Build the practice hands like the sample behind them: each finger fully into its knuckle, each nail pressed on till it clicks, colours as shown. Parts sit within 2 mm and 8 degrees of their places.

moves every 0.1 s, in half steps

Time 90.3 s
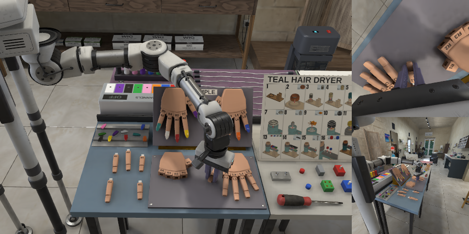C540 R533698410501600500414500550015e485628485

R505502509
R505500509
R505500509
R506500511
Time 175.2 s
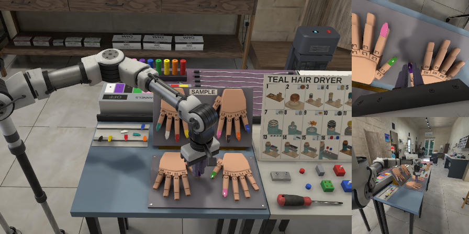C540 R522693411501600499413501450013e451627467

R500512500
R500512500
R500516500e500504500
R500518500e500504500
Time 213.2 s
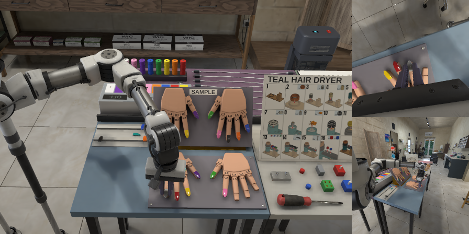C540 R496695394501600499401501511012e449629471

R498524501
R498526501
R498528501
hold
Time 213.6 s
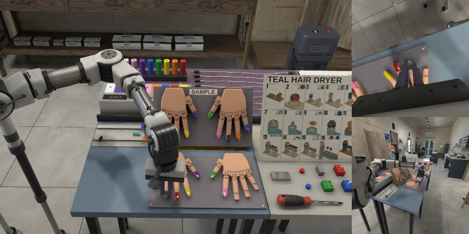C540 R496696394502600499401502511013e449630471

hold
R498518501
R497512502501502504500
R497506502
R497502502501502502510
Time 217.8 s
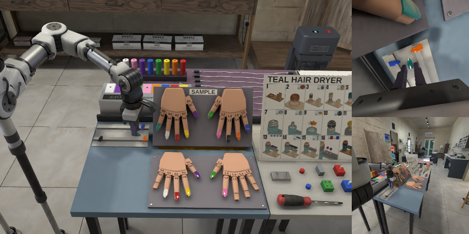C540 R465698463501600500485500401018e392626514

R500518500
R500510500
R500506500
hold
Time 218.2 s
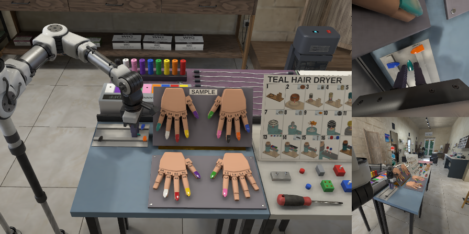C540 R465700463501600500485500401018e392627514

hold
R500500500500502500482
hold
R500500500500500500500
hold
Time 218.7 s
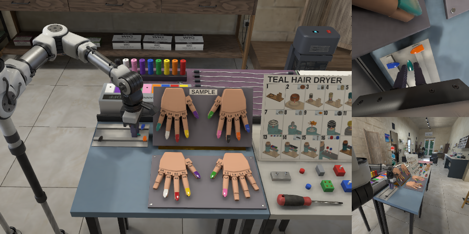C540 R465700463501600500484500401014e392627514

hold
hold
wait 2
R500488500
R502474499
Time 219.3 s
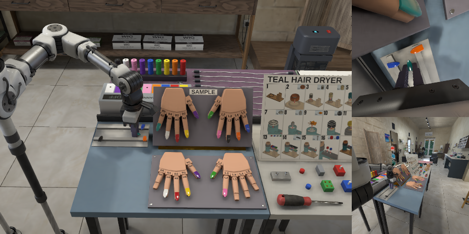C540 R466698463501600500484500401012e392627514

R504456489500506500500
R509448475500514500500e521472491
R519456450500536500500e546476484
R526470426500558500500e566482477
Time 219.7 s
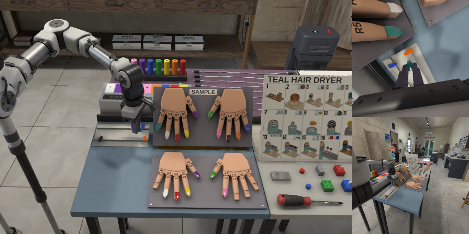C540 R468689456501600499467500405012e396622513

R532486414500572500500
R532496411500576500500
R532500411500578500500
R532500411500578500500e581504457
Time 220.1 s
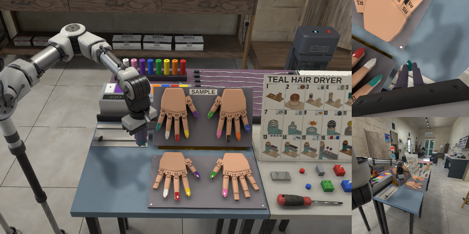C540 R475688438501600500423500436012e412623506

R532500411500578500500e580500450
R534500413500578500500e576504448
R532500411500578500500e574512445
R534500413500576500500e572508439
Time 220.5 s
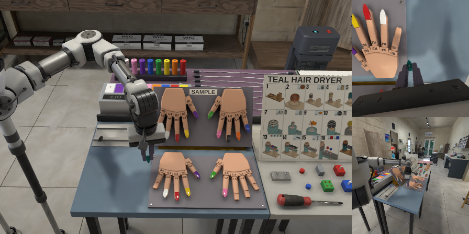C540 R481688420500600500401500486012e428624495

R534504410499576498500e566508438
R532510414499570498500e560512438
R526518429499552498500e550516443
R519524450500530500500e535514457
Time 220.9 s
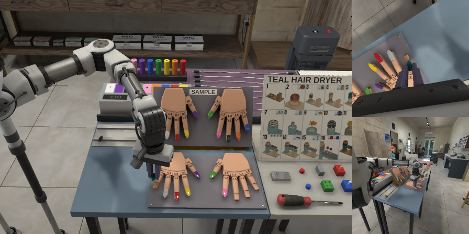C540 R487691404501600500404501529012e441626483

R511524471
R504518489
hold
hold
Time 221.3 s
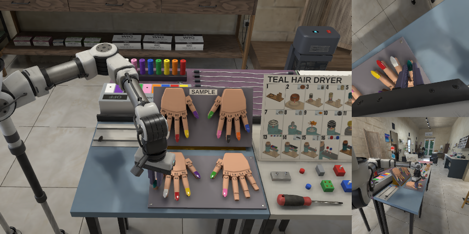C540 R488694401500600500405501531012e443628480

hold
R500500500
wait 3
R500504500
R500508500
R500510500
R500508500
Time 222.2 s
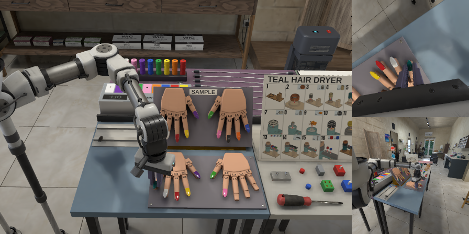C540 R488695401500600500405501531012e444629480

R500512500
R500514500
R500516500
R500522500
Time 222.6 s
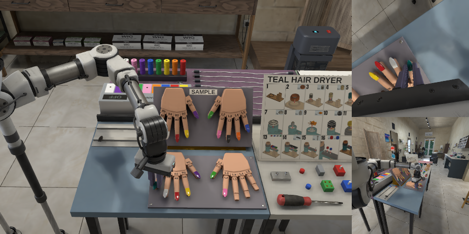C540 R488696401501600499405501531012e444630480

R500524500
R500524500500500500500
hold
hold
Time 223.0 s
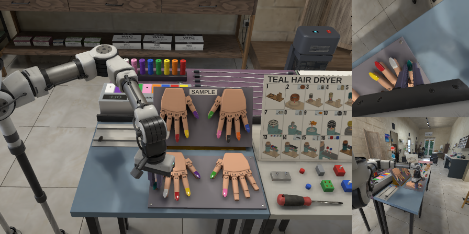C540 R488696401502600499405502531012e443630480

R500518500
R501512502
R501506502
R501502502500502500510
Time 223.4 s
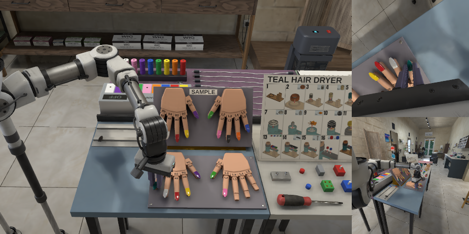C540 R488696401501600499405501531012e443630480

R501502502500502500507
hold
hold
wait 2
R500488500
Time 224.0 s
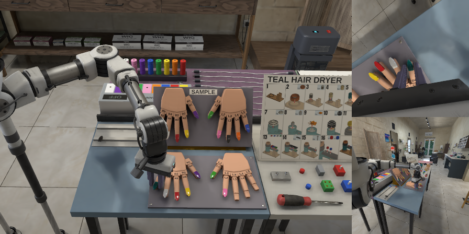C540 R488696402501600499405501532019e443630480

R497474502500496500510e497478502
R482464516500484500500
R469462532500468500500
R458472540500448500500
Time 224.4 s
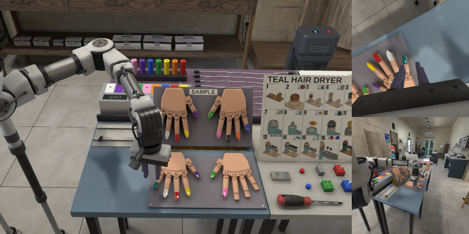C540 R484689406501600499401501517029e440626483

R456484542500432500500
R458496540500422500500e459484542
R460498539500420500493
R460500539500420503500
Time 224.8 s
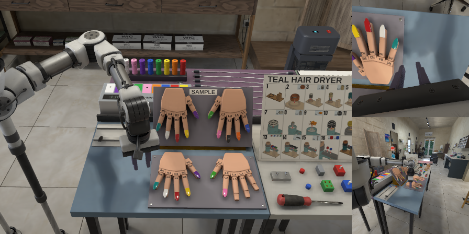C540 R475688414502600500407501464029e432623492

R461500538500420503500
R461500538500420500500e457488533
R461500538500420500500e455484533
R460500539500420500500e453486531
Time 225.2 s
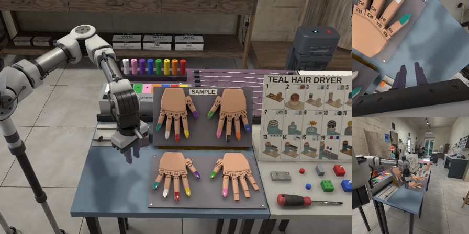C540 R467688422501600500441500419022e423621499

R461502538500420500500e454488528
R461500538500422500500
R461500538500422503500
R461500538498420501500
